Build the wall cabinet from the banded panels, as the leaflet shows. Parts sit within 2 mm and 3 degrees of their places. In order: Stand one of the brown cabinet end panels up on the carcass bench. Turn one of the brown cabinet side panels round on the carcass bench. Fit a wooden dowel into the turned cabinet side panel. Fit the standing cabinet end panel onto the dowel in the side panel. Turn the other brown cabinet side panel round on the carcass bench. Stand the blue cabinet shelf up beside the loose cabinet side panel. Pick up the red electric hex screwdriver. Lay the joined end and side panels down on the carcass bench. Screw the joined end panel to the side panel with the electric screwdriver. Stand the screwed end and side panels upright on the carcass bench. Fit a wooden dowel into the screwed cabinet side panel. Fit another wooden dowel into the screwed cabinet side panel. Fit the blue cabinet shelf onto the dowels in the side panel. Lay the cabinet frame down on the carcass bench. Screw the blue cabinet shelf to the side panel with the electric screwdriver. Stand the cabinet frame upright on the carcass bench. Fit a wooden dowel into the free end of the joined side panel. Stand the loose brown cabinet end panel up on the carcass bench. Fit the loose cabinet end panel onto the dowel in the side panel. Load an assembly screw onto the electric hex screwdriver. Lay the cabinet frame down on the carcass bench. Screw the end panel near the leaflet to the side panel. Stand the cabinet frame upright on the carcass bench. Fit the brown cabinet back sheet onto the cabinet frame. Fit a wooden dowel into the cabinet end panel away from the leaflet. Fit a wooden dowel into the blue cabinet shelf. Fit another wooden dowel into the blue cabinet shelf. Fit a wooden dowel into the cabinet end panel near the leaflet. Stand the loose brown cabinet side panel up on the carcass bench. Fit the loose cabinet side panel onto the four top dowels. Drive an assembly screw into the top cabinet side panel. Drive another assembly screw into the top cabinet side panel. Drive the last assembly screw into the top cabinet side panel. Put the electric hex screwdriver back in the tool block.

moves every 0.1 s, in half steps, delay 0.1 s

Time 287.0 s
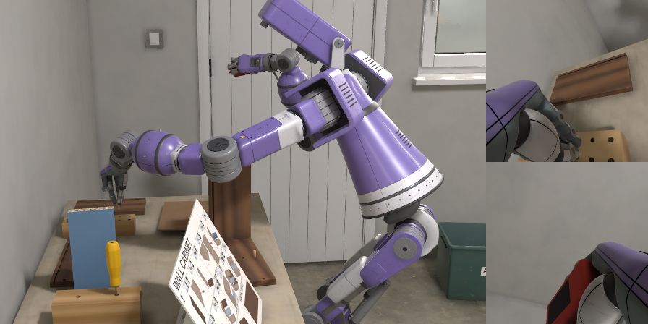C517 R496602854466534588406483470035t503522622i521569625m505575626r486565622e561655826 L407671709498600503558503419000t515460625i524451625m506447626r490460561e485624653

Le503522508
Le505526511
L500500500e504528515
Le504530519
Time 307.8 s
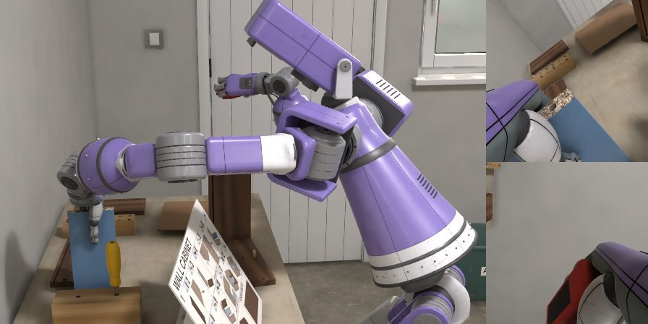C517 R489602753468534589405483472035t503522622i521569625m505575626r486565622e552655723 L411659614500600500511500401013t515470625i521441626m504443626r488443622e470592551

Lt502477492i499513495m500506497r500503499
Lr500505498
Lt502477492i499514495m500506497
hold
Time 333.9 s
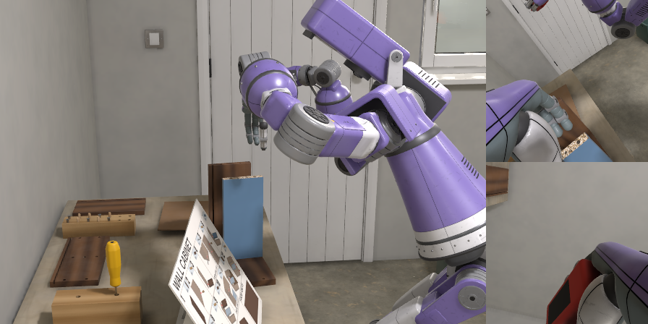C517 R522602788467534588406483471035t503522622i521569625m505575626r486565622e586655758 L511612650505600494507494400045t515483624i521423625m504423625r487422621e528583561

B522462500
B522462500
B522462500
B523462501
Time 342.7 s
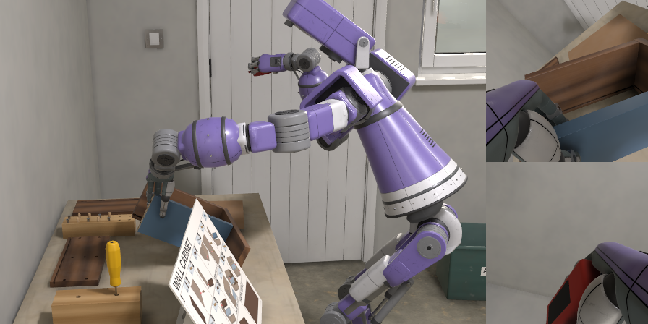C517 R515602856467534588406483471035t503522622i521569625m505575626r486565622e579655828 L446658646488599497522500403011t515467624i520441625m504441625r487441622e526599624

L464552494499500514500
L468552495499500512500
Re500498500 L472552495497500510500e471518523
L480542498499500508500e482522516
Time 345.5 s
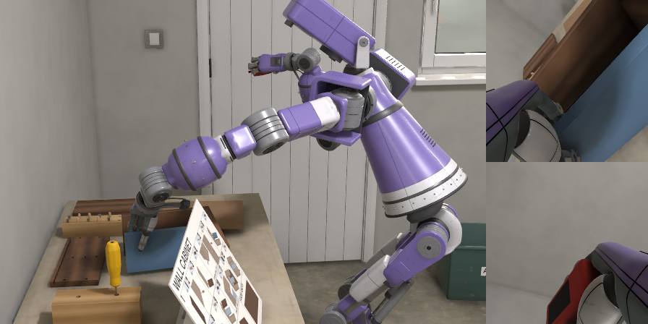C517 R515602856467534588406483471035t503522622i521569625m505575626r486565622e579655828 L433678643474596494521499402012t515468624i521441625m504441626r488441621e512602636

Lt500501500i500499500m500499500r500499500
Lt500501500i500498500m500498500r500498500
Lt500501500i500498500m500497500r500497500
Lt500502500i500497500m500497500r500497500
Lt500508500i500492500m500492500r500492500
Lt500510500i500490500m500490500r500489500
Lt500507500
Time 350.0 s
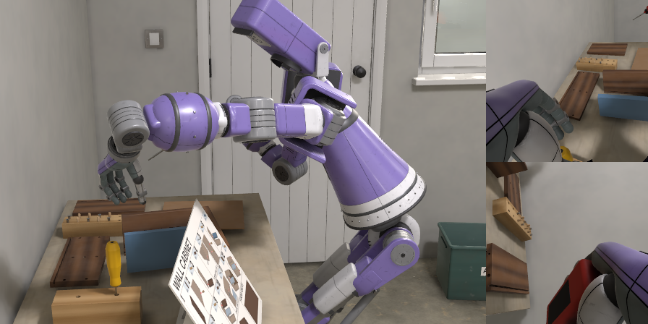C517 R442651793427567514452464420035t503522622i521569625m505575626r486565622e536671780 L442622576525595521575495434037t515479625i521427625m504428626r487427621e506584589

L502498501 B514516528
B509510518
hold
hold
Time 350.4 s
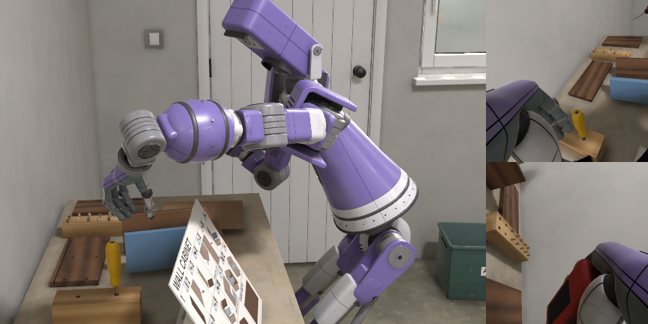C517 R428651773426567507459465416035t503522622i521569625m505575626r486565622e522671769 L447622557523595523581495442037t515479625i521427625m504428626r487427621e510584576

hold
hold
hold
hold
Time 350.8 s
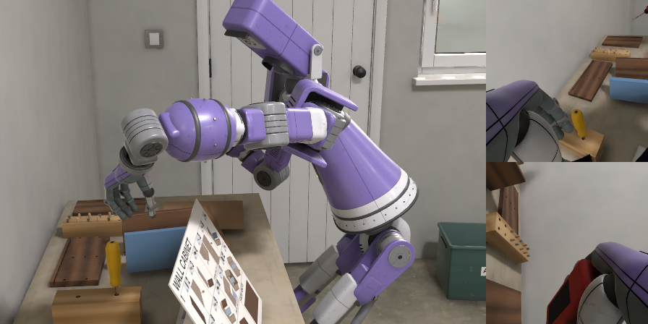C517 R428651774426567507460464416035t503522622i521569625m505575626r486565622e522671769 L448622558523595523581495442037t515479625i521427625m504428626r487427621e510584576

hold
R492492480499498492500 L510500507491494499500
R483486458498496482500 L517502514482486497500
R479478440499496474500 L525502520478482496500
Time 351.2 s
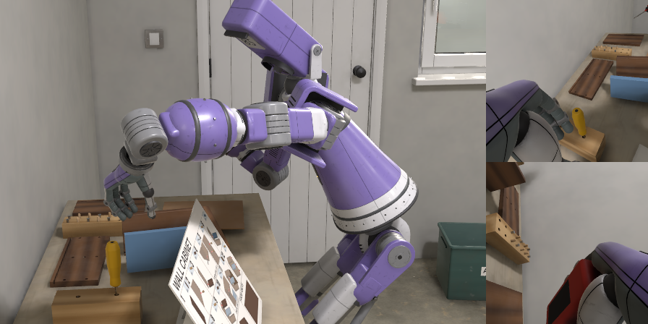C517 R427651772428569506459465416035t503522622i521569625m505575626r486565622e521671770 L448622558523595520582492443037t515479625i521427625m504428626r487427621e514583574

R472476426499494467500e426468511 L530502527474480496500
R467476422499494464500e414462502 L529504531472478497500
R464474420499494464500e409456496 L529504535471476499500
R467474422497494466500e412454486 L528502543476476502500
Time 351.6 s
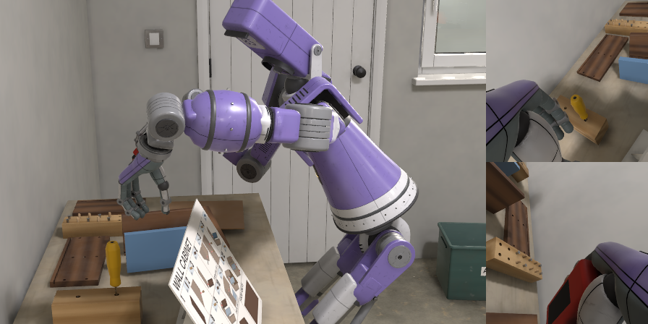C517 R422647757446584503455474414035t503522622i521569625m505575626r486565622e505664772 L454623563523597505589480460037t515479625i521427625m504428626r487427621e533583568

R467472419496494465500e413448477 L527498554477474508500
R466474417496492465500e421438490 L525494565482472514500
R465476418497492466500e430430499 L522490572488472521500
R467476422497494466500e434426492 L517488576492474524500
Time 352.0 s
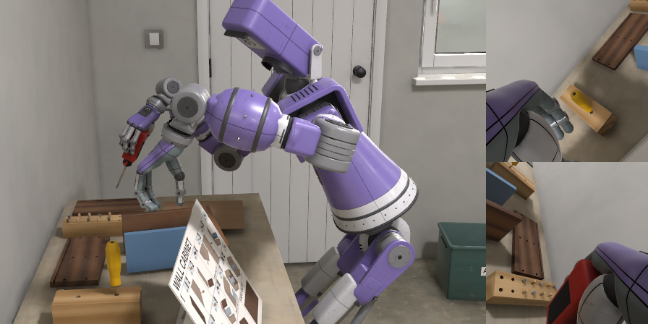C517 R415642739471596499454485412035t503522622i521569625m505575626r486566622e487652769 L460622574518598492597481482037t515479625i521427625m504428626r487427621e544593565

R466476421497494466500e435426473 L508486577497476528500
R466478421496494465500 L493490571501476526500
R466482421496494468500 L478492561501476526500
R467500429497494473500 L461496551504474525500
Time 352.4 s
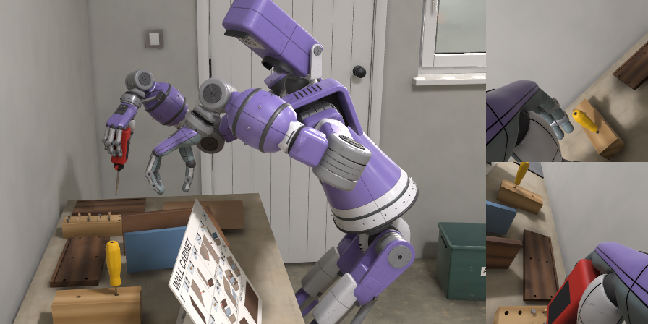C517 R409638722498600497456497410035t503522622i521569625m505575626r486566622e472636763 L461619590500599490600501502037t515479625i521427625m504428626r487427621e548599565

R471520442497496480500 L447498543505472524500
R479532468499498492500 L432498532505472524500
R488532486498500499500 L426500523506474522500
R495518496 L438502514506480516500
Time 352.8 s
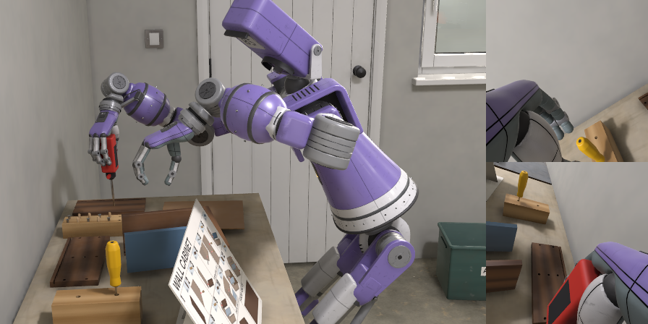C517 R403641709514599496459503409035t503522622i521569625m505575626r486566622e465628751 L448619599483598490596518522037t515479625i521427625m504428626r487427621e541587566

R498504499 L457502508505486511500e463470513
R500498500 L478500504503492507500e478492506
Le494500501
hold
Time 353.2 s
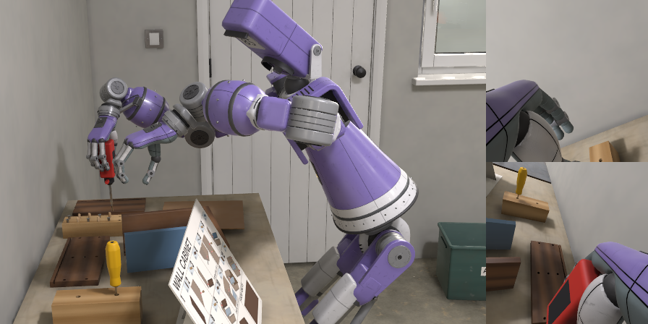C517 R402644709514599495458502409035t503522622i521569625m505575626r486566622e466629751 L438619602476597491591526533037t515479625i521427625m504428626r487427621e533579569

hold
hold
hold
R497506498
R492514494497500500500
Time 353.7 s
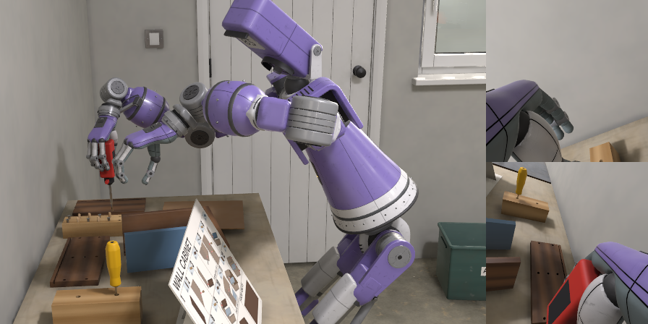C517 R402644709514599495458502409035t503522622i521569625m505575626r486566622e466629751 L438619602476597491591526534037t515479625i521427625m504428626r487427621e533580569

R492518494
R495514496
R498512499
R501510498
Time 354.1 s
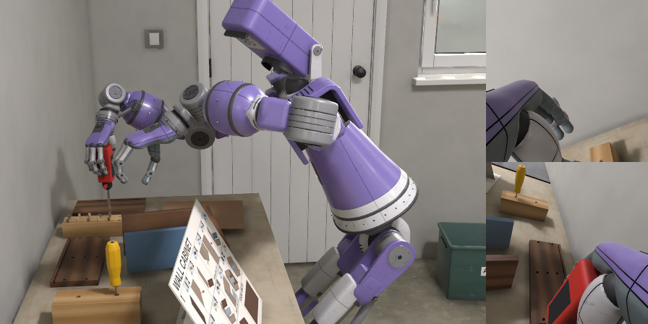C517 R401648708514599494458501409035t503522622i521569625m505575626r486566622e466630750 L438619602476597491591526534037t515479625i521427625m504428626r487427621e533580569

R501510498
R500510500
R500512500
R498514499
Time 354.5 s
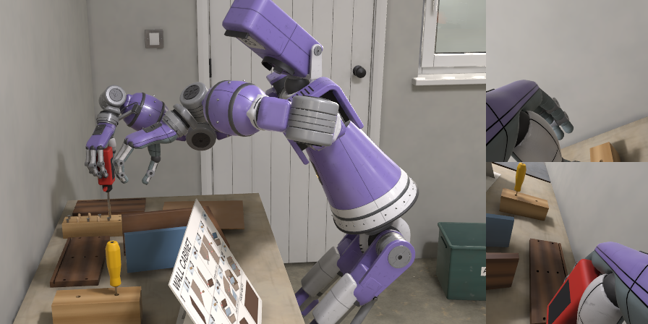C517 R401649707513599494458500409035t503522622i521568625m505574626r486565622e466631750 L438619602476597491591526534037t515479625i521427625m504428626r487427621e533579569

hold
R498510499
R498504499
hold
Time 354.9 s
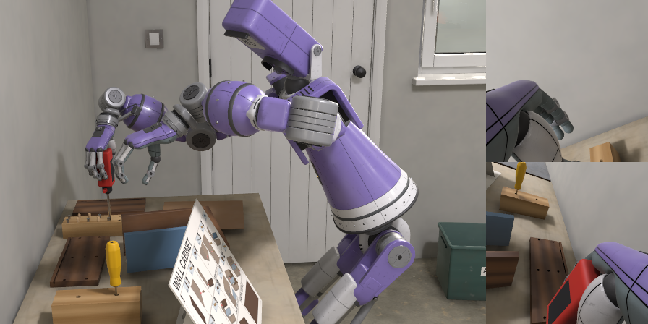C517 R401650707514599494458501409035t503522622i521568625m505574626r486565622e466631750 L438619602476597491591526534037t515479625i521427625m504428626r487427621e533580569

R499504502
R500504503
R502504504
hold
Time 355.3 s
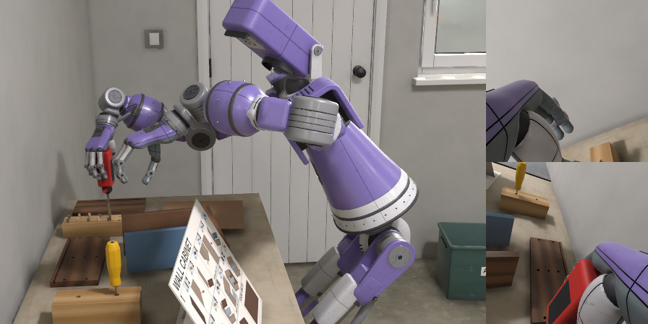C517 R401650707514599494458501409035t503522622i521568625m505574626r486565622e466631750 L438619602476597491591526534037t515479625i521427625m504428626r487427621e533580569

R503504502
hold
R502504501
R500504500
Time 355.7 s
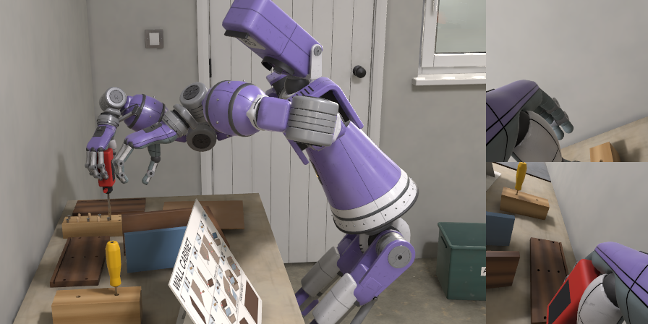C517 R401650708514599494458500409035t503522622i521568625m505575626r486565622e467632750 L438619602476597491591526534037t515479625i521427625m504428626r487427621e533580569

hold
R497504500
hold
R500504500
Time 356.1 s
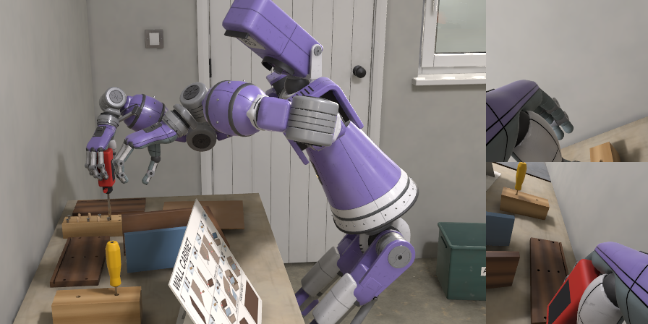C517 R401650707514599494458500409035t503522622i521568625m505575626r486565622e466631750 L438619602476597491591526534037t515479625i521427625m504428626r487427621e533580569

hold
hold
hold
hold
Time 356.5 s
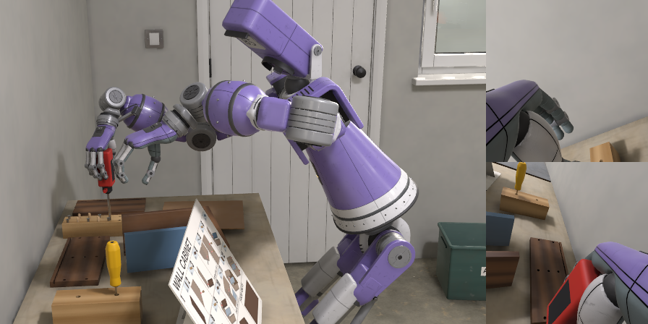C517 R401650707514599494458500409035t503522622i521568625m505575626r486565622e466631750 L438619602476597491591526534037t515479625i521427625m504428626r487427621e533580569

hold
hold
hold
hold
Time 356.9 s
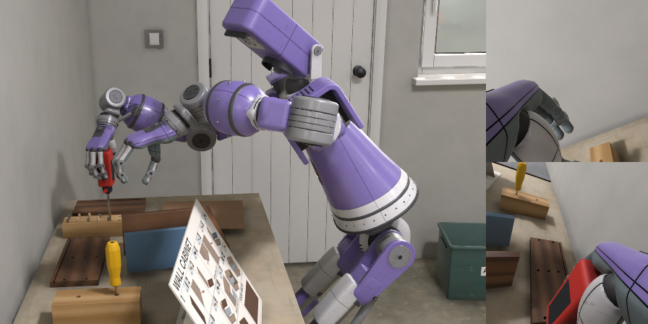C517 R401650707514599494458500409035t503522622i521568625m505575626r486565622e466631750 L438619602476597491591526534037t515479625i521427625m504428626r487427621e533580569

hold
hold
hold
hold
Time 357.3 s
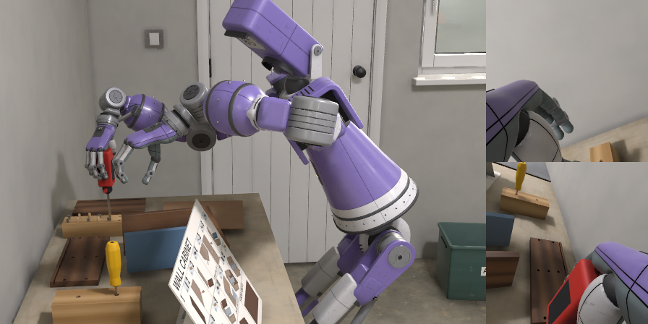C517 R401650707514599494458500409035t503522622i521568625m505575626r486565622e466631750 L438619602476597491591526534037t515479625i521427625m504428626r487427621e533580569

R500498500
R500492503503500500500
R500482500
R500474500
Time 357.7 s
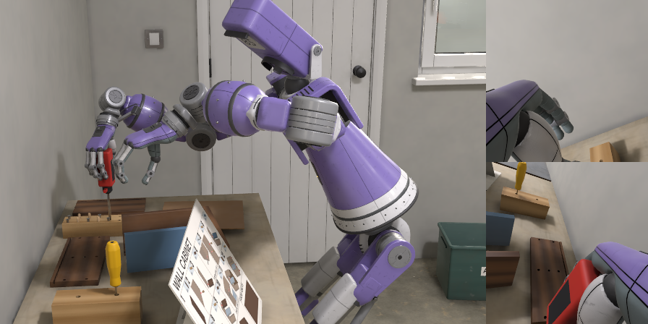C517 R401650708514599495458501409035t503522622i521568625m505575626r485565622e466631750 L438619602476597491591526534037t515479625i521427625m504428626r487427621e533580569

R500472500500500500500
R500472500
R501474498
R500472500
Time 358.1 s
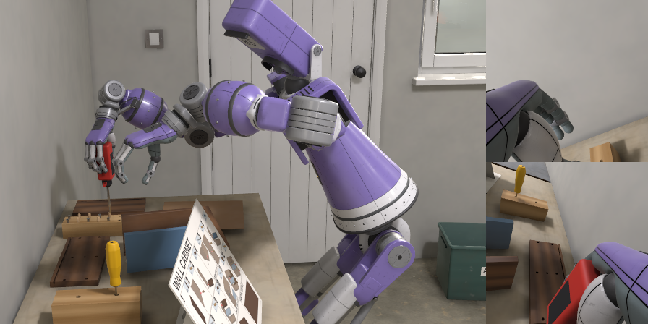C517 R401645708514599495458502409035t503522622i521568625m505575626r485565622e465628750 L438619602476597491591526534037t515479625i521427625m504428626r487427621e533580569

R500472500
R500472500
R500470500
R500470500
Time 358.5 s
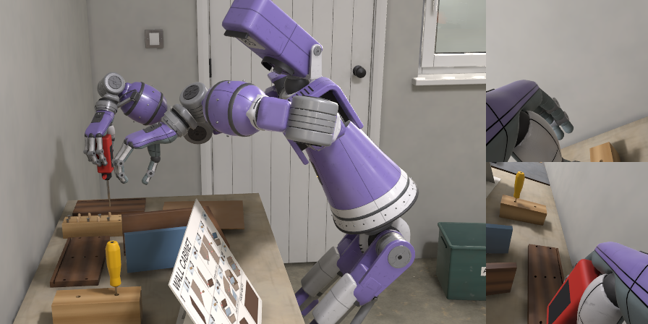C517 R401639708514599495458502409035t503522622i521568625m505575626r485565622e464625749 L438619602476597491591526534037t515479625i521427625m504428626r487427621e533580569

R500480500
hold
hold
hold
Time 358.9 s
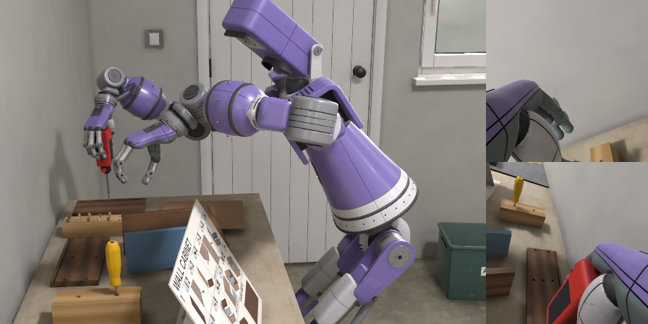C517 R401635708514599495458502409035t503522622i521568625m505575626r485565622e463622749 L438619602476597491591526534037t515479625i521427625m504428626r487427621e533580569

R503510500
R506522502
R505528504
R504526505
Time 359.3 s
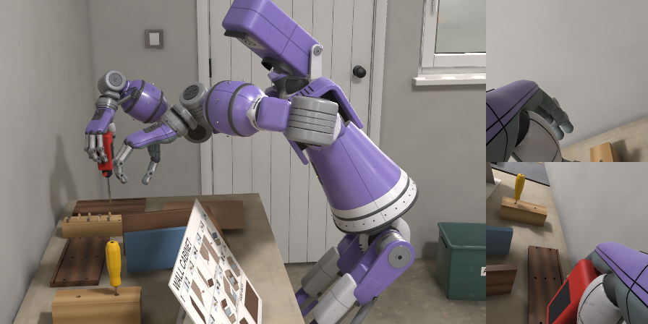C517 R402639708514599495458502409035t503522622i521568625m505575626r485565622e464625750 L438619602476597491591526534037t515479625i521427625m504428626r487427621e533580569

R505524504
R503518502
R502508501
R502502501t510548478m498480493r501497499
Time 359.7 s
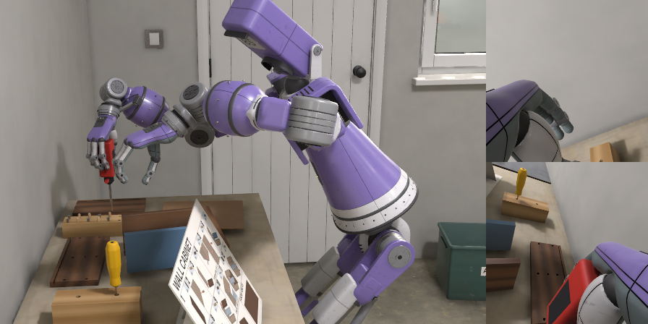C517 R402644708514599495458502409035t503522622i521568625m505575626r485565622e465629751 L438619602476597491591526534037t515479625i521427625m504428626r487427621e533580569

hold
hold
hold
hold
R495506496500500497500
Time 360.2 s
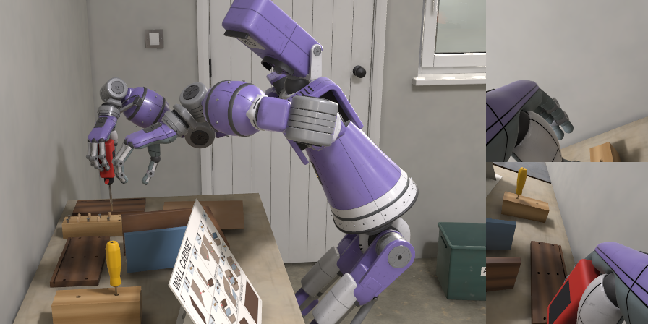C517 R402644709514599495458502409035t503522622i521568625m503575626r485565621e466629751 L438619602476597491591526534037t515479625i521427625m504428626r487427621e533580569

R491514491
R491516491498500499500
R495512494
R498512499
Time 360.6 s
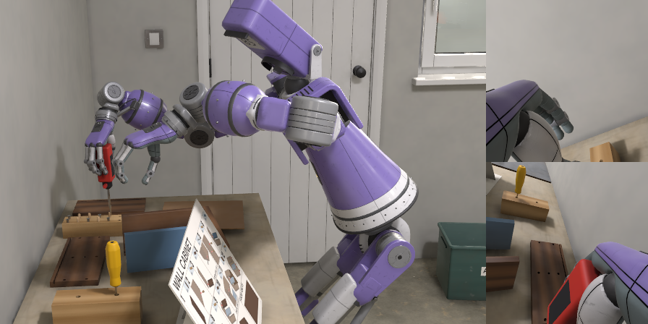C517 R401647707516599494458502409035t503522622i521568625m503575626r485565621e465629750 L438619602476597491591526534037t515479625i521427625m504428626r487427621e533580569

R500512500
R500510500
R501508498
R501506498
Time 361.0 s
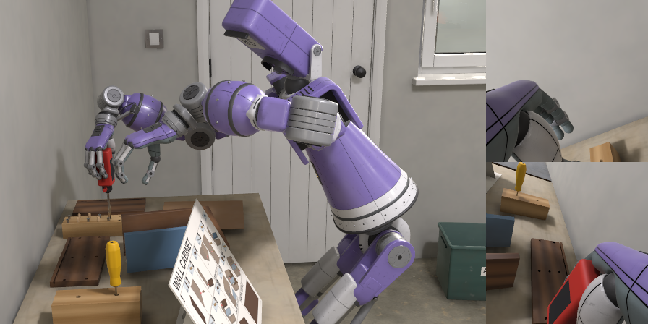C517 R401650707516599494458502409035t503522622i521568625m503575626r485565621e466630749 L438619602476597491591526534037t515479625i521427625m504428626r487427621e533580569

R500504497
hold
R500502497
R498502499
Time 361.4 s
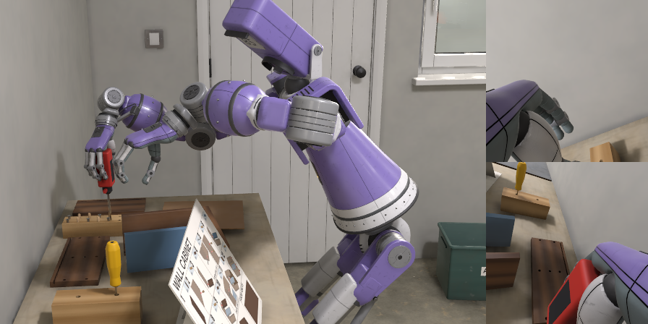C517 R401650707516599495458502409035t503521622i521568625m503575626r485565621e466630749 L438619602476597491591526534037t515479625i521427625m504428626r487427621e533580569

R496502502
hold
R499502504
hold
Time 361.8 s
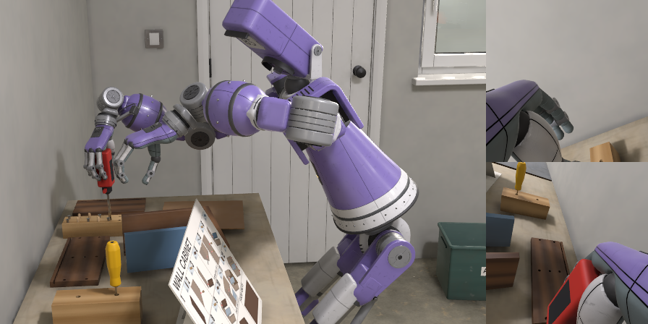C517 R400650707516599495458502409035t503521622i521568625m503575626r485565621e466630749 L438619602476597491591526534037t515479625i521427625m504428626r487427621e533580569

R502502504
R503502502
R504504501
R503504500r502496499
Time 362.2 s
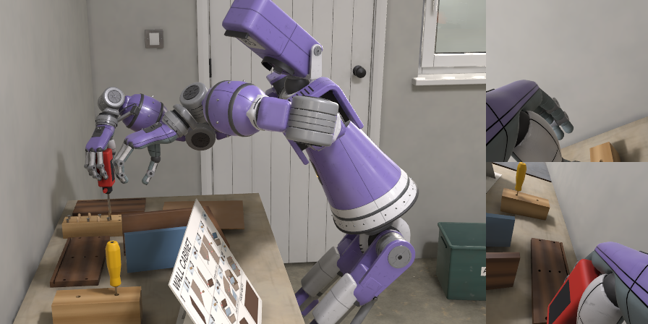C517 R401650707516599494458501409035t503522622i521568625m503575626r485565621e466631750 L438619602476597491591526534037t515479625i521427625m504428626r487427621e533580569

R501504498
R498504499
hold
hold
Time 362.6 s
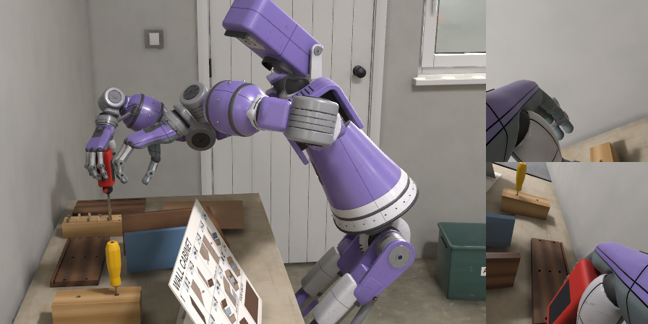C517 R401650707515599494458501409035t503522622i521568625m503575626r485565621e466631750 L438619602476597491591526534037t515479625i521427625m504428626r487427621e533580569

hold
hold
hold
hold
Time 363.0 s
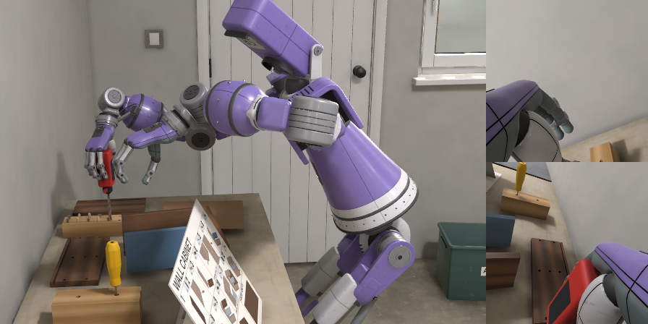C517 R401650707516599494458501409035t503522622i521568625m503575626r485565621e466631750 L438619602476597491591526534037t515479625i521427625m504428626r487427621e533580569

hold
hold
hold
hold
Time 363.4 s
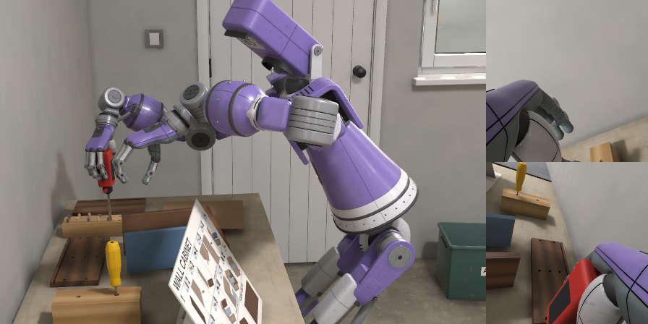C517 R401650707516599494458501409035t503522622i521568625m503575626r485565621e466631750 L438619602476597491591526534037t515479625i521427625m504428626r487427621e533580569

hold
hold
hold
R497502500
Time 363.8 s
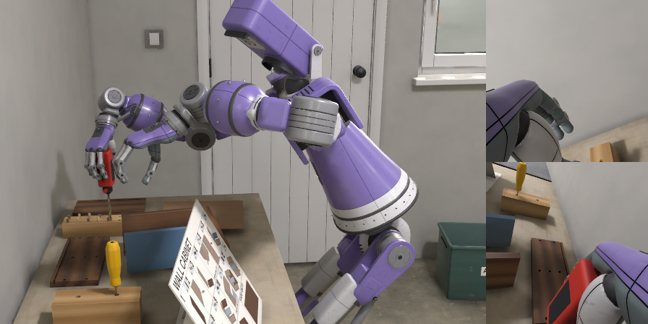C517 R401650707516599494458501409035t503522622i521568625m503575626r485565621e466631750 L438619602476597491591526534037t515479625i521427625m504428626r487427621e533580569

R497498500497500498500
R500492500495500496500
R501482498497500498500
R498474499498500499500
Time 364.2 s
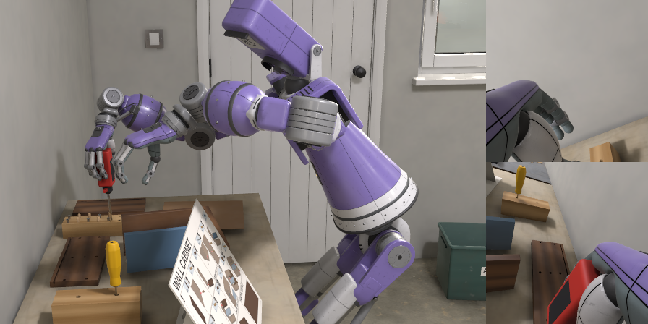C517 R401650707518598492458500409035t503522622i521568625m503575626r485565621e466630749 L438619602476597491591526534037t515479625i521427625m504428626r487427621e533580569

R500472500
R500472500
R500472500
R500472500
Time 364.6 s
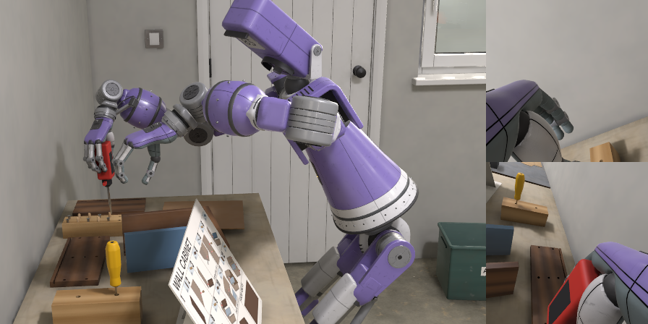C517 R401644707518598492458500409035t503522622i521568625m503575626r485565621e465627749 L438619602476597491591526534037t515479625i521427625m504428626r487427621e533580569

R500472500
R500472500
R500470500
R500470500
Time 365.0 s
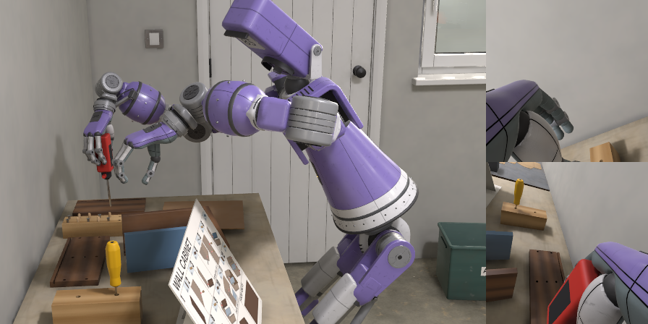C517 R401638707518598492458500409035t503522622i521568625m503575626r485565621e463624749 L438619602476597491591526534037t515479625i521427625m504428626r487427621e533580569

R500478500
hold
hold
hold
R503510502
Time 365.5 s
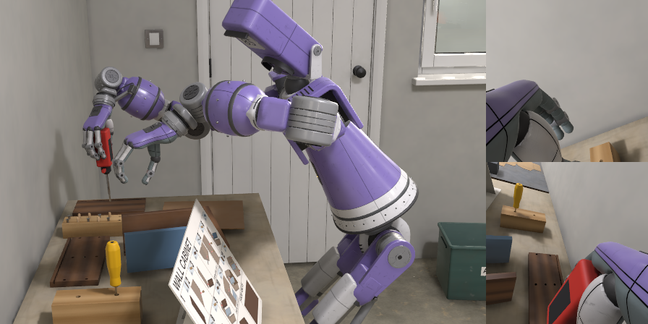C517 R401635707518598492458500409035t503522622i521568625m503575626r485565621e463621748 L438619602476597491591526534037t515479625i521427625m504428626r487427621e533580569

R505522504
R504528505
R504528505
R505524504
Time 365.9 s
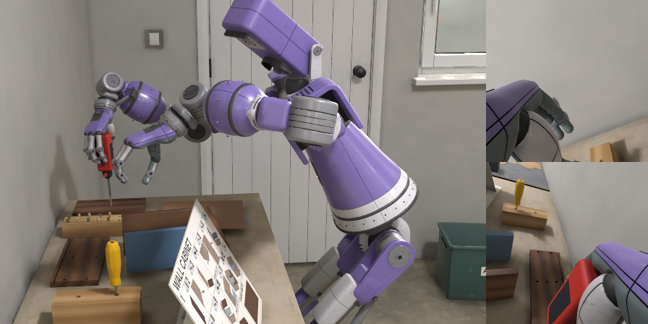C517 R401639708518598492458500409035t503522622i521568625m503575626r485565621e464625749 L438619602476597491591526534037t515479625i521427625m504428626r487427621e533580569

R505518504
R503508502
hold
R500498500
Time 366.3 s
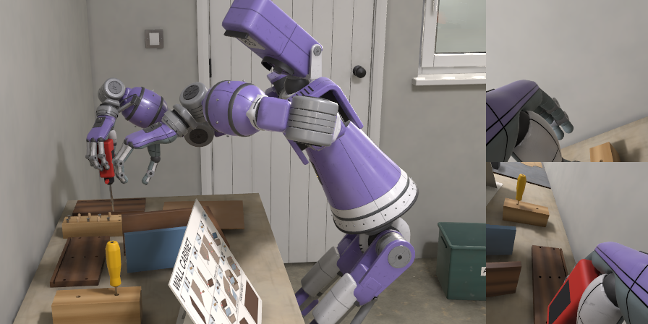C517 R402644708518598492458500409035t503522622i521568625m503575626r485565621e465628750 L438619602476597491591526534037t515479625i521427625m504428626r487427621e533580569

hold
R498500499
R495506496502500501500
R492514494
R491516496502500501500
R494514498
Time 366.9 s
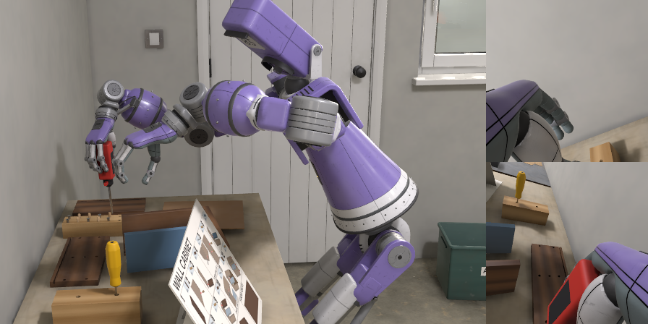C517 R401646708518598492458500409035t503522622i521568625m503575626r485565621e465628750 L438619602476597491591526534037t515479625i521427625m504428626r487427621e533580569

R498512499502500501500
R501512498
R500510500
R500510500
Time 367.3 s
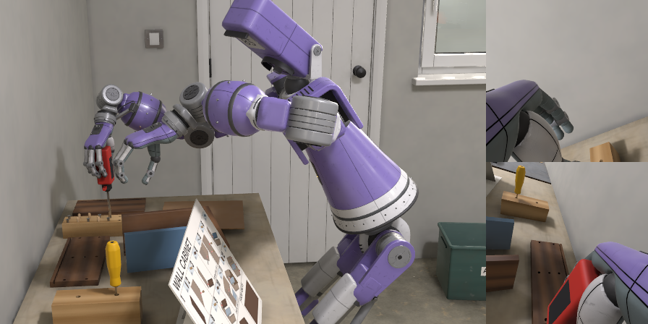C517 R400649707517598493458501409035t503522622i521568625m503575626r485565621e465629749 L438619602476597491591526534037t515479625i521427625m504428626r487427621e533580569

R500506500
R500504497
hold
hold
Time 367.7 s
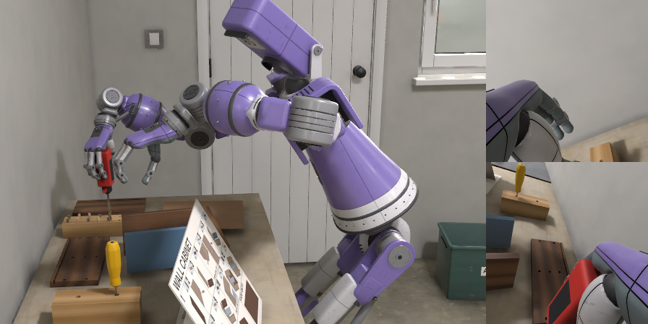C517 R400650707517598493458501409035t503521622i521568625m503575626r485565621e466630749 L438619602476597491591526534037t515479625i521427625m504428626r487427621e533580569

R498504499
R497504500
hold
R499504504
